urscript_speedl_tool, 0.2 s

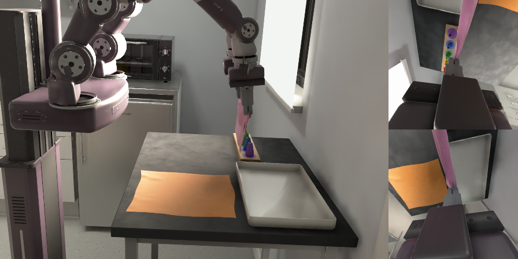R 166 278 1070, 13 99 1, 99 -13 0, 2. L 170 279 1286, 15 99 0, -99 15 1, 2. Base. Camera 1373, 1 31 95, 100 -5 0

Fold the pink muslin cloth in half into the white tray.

speedl(in_tool([-0.163, 0.184, 0.023, -0.18, -0.02, 0.00]), a=5) # right
rq_move(253) # right
speedl(in_tool([0.160, -0.172, 0.028, 0.17, 0.00, -0.01]), a=5) # left
rq_move(255) # left
set_base([0.000, 0.000, 0.00])
